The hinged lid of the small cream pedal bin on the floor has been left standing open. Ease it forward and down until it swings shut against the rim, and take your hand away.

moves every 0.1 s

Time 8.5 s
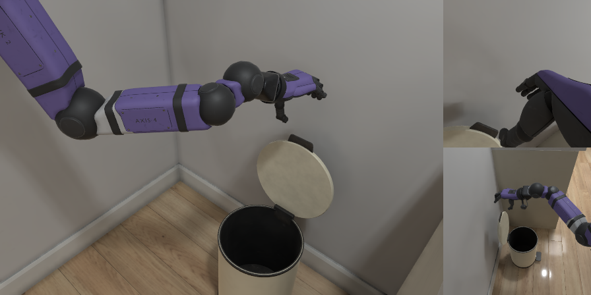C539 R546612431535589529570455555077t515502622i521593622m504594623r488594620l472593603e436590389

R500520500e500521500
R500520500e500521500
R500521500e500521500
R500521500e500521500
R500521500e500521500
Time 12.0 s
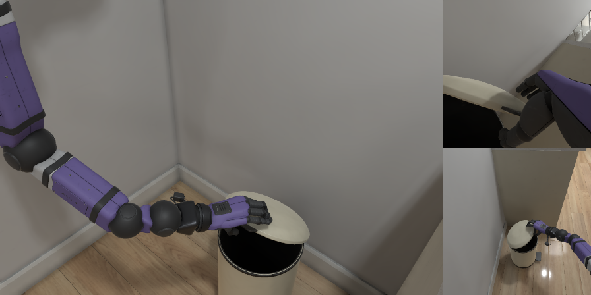C539 R518676393555582517579442522076t515502622i521593622m504593623r488594620l472594602e401616395

R487539484500508497500
R489536487500507498500
R492533490500506498500
R493529492500505499500
R494524493500504499500
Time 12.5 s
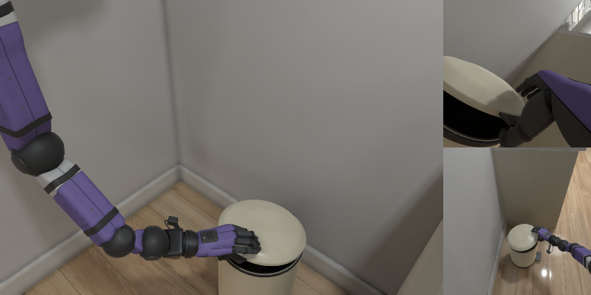C539 R513694387560579510578439513077t515502622i521593622m504593623r488594620l472594602e406616392

R494521494
R495518494500501500500
R497514495t499500501
R498508497
hold
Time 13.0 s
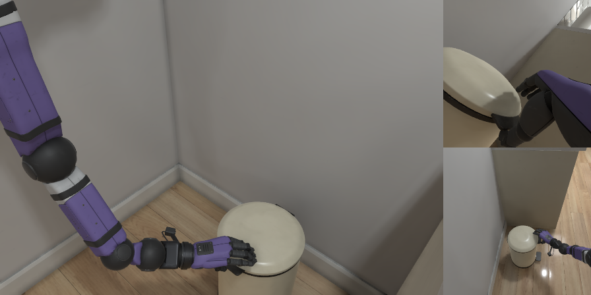C539 R511701385561579509578438511077t514501622i521593622m504593623r488594620l472594602e414615386

Rt500501500
hold
R499500500t501497499i500503499m500503500r500503500l500502499
R494498495500500501500t500488499i500511497m500512500r500512500l500508496
R488495490500500502500r500511500
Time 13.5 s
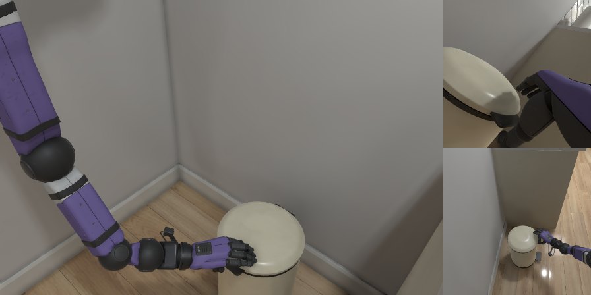C539 R509700383560579509579439511090t515495622i521599620m504600623r488602620l472598600e413615387

R484487487500500503500t500492500
R483478488499500505500
R484471490499500506500
R485463492499500505500
R488455492499500504500
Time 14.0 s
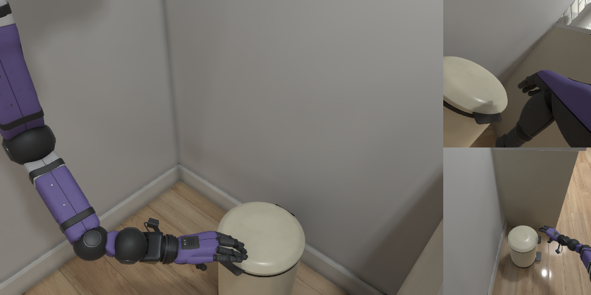C539 R501686378553585508584447512093t515490622i521604619m504605623r488605620l472602598e398615399

R490450494499500504500
R492449496
R494451496500501501500
R495455496500501501500
R497465497
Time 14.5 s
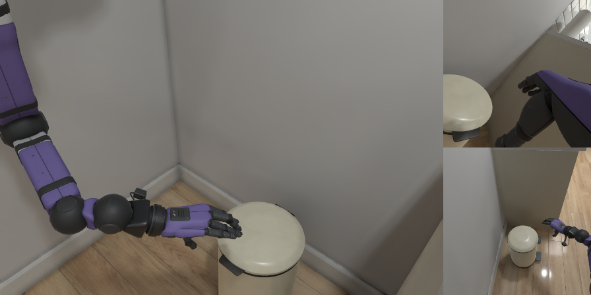C539 R496660375549587507586450512093t515490622i521604619m504605623r488605620l472602598e391613410

R499476498
R500489499
R500497500
hold
R500500500
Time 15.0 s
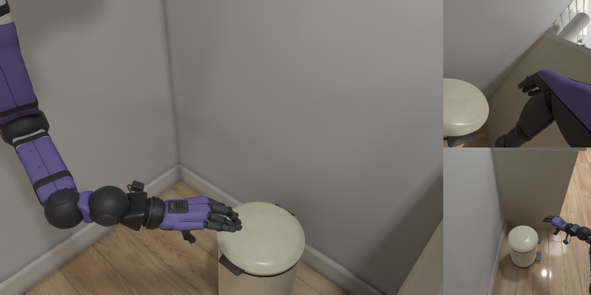C539 R496656375549587508586450512093t515490622i521604619m504605623r488605620l472602598e391613411

hold
hold
hold
hold
hold
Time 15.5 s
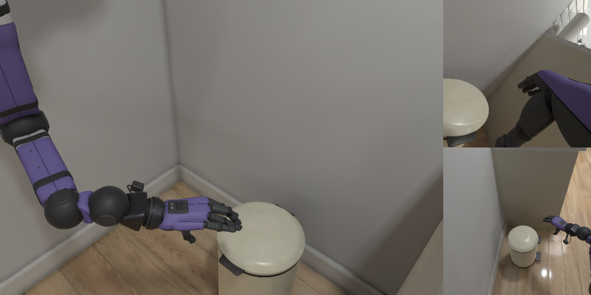C539 R496656375549587508586450512093t515490622i521604619m504605623r488605620l472602598e391613411

done
